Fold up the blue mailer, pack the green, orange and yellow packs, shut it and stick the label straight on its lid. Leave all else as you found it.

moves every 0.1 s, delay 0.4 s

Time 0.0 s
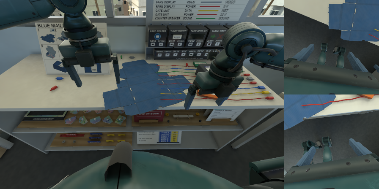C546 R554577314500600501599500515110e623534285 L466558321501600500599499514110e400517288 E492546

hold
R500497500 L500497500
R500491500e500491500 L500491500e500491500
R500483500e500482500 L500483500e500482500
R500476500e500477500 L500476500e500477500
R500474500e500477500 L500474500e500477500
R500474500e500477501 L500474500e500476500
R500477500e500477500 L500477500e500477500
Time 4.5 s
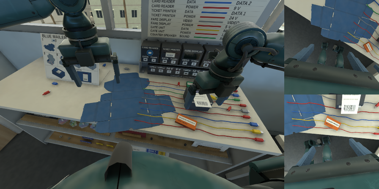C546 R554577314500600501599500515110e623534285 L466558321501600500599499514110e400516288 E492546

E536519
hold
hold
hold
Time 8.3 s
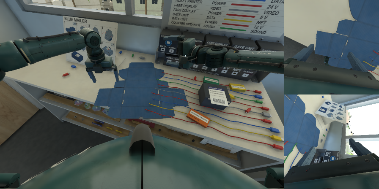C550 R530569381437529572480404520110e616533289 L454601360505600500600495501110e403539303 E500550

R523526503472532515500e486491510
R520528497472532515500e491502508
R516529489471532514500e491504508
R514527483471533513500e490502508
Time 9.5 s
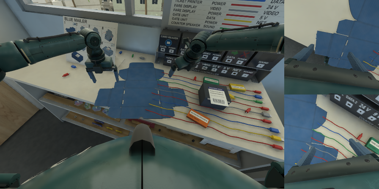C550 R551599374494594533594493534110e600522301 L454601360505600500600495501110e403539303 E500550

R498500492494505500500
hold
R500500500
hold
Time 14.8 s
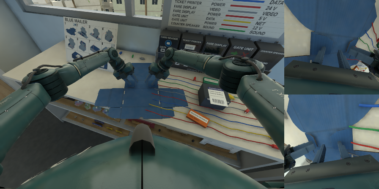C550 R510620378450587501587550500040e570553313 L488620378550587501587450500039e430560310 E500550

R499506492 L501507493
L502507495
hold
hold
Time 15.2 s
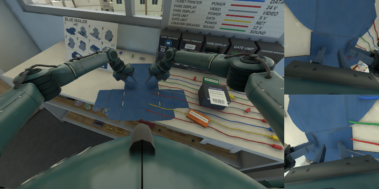C550 R510620375450587501587550501040e574550313 L488620374550587501587450501039e425559310 E500550

R500502497 L500500497499500500500
R501497497499500499500 L497492497499501502521
R504488499499500497500 L493478498500501504500
R506477501499500496540 L490466497502503507500
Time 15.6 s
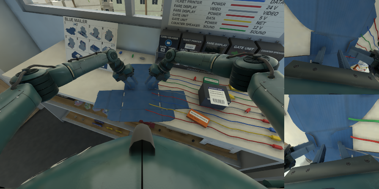C550 R510619374450586501586550501039e575550312 L488620373549587501587451500039e424559309 E500550

R508470500499500494500 L487464489505508509500
R508470497499500492500 L485468479508514511500e475472496
R506475491497499490500 L484478467511520513500
R502484484495499488500 L485486458514526515500
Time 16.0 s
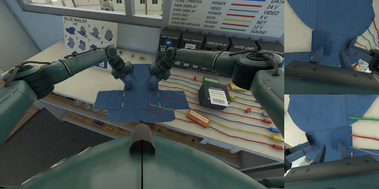C550 R511616373452588500588548501040e576548312 L486614372546589501589454499054e422556309 E500550

R498496479492499484500e481481503 L486493453515529515500
R495507478490498482500 L489497454515530515500
R490516481489497483500 L494503455513532515500
R488522486488497485500 L500509458512533514500
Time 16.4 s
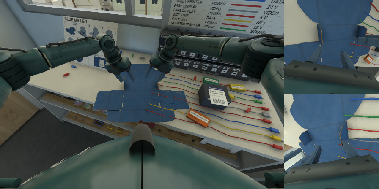C550 R514605370464593497593536500073e577538312 L480602361530595505592473473060e412546307 E500550

R489524491490498487500 L506514462511533514500
R491522495493498491500 L511518465510533514500
R495519498496499495500 L515521467509532514500e522498512
R497517499 L515523469508531514500
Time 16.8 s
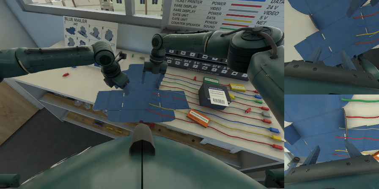C550 R511609362487598482599513499080e566535314 L477602341513598517573502432060e402540303 E500550

R499515499500500499500 L512523475507526512500
R500514500 L509525480505520509500
R500513500 L506526488503513506500
R500511500 L504524494501508503500
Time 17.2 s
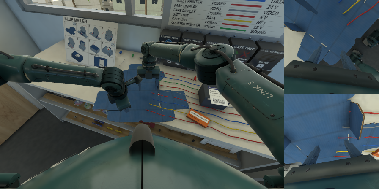C550 R508618360499596473600501500080e548545314 L481610326503596528531526408060e406540305 E500550

R500508500 L502518499
R499505501 L500512500
L500506501500500500500
R500505500 L500502501
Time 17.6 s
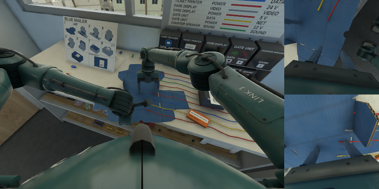C550 R508623359500596473600500500080e545549313 L485621319500594534502534406060e415544309 E500550

hold
hold
L500500508
L499499514500499500500
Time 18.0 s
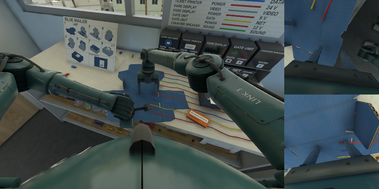C550 R508624360499596473600501500080e544550313 L485625319500594534500534406060e416547309 E500550

L499495512501499500500
L500488508503500500500
L501482507505500500500
L501479509507499499489
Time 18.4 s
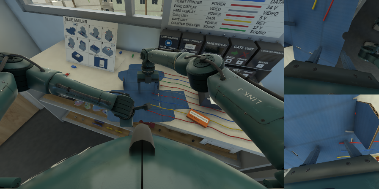C550 R508624360499596473600501500080e544550313 L485625321500594534500534406061e416547309 E500550

L501479510509499499500e501488501
L501479513509500500484e501487501
R499507495 L501483515507500500500e500488501
L500486519505499499487
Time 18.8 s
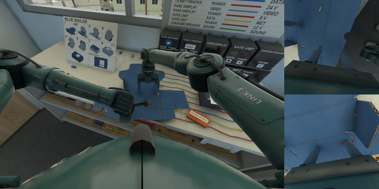C550 R508624361499596474600501500080e544550313 L485620323499593537500537407061e416545309 E500550

L499489521
L499490522
L499496523499499500500
L499500527497500501500
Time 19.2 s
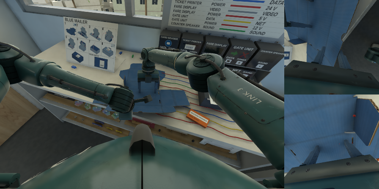C550 R508623361498597475600501499080e544550313 L485613326500589545500545411037e416540310 E500550

L499505528496500501500
R500506495498498499500 L499508524496500500500
L499511520496499500500
L499513518497499500500
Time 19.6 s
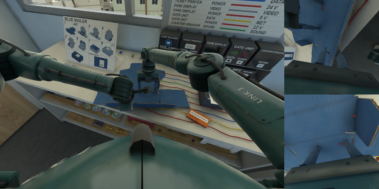C550 R508623361499597474600501499080e544550313 L485610334500590544501544410030e414537309 E500550

L499515515496500500500
L499516510496500500500
L499512506
L499509503499500501500
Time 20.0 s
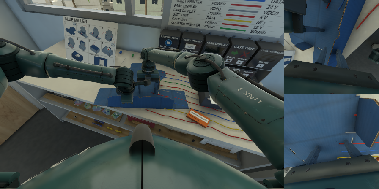C550 R508624361499597474600501500080e544550313 L485613343500592538501538408030e416538310 E500550

L499509502
L498510502
L498510502
L498510502
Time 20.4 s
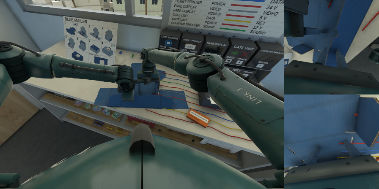C550 R508624361499597474600501500080e544550313 L485616347500594535501535406030e417541310 E500550

hold
hold
hold
hold
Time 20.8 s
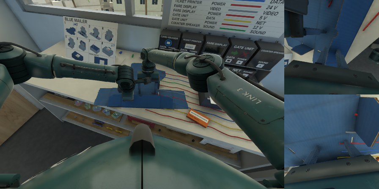C550 R508624361499596474600501500080e544550313 L485617347500594534501534406030e417541310 E500550

hold
hold
hold
hold
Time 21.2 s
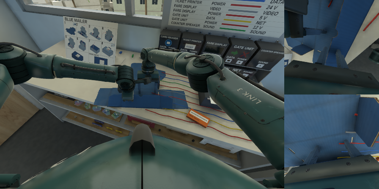C550 R508624361499596474600501500080e544550313 L485617348501594534501534406030e417541310 E500550

hold
hold
hold
hold
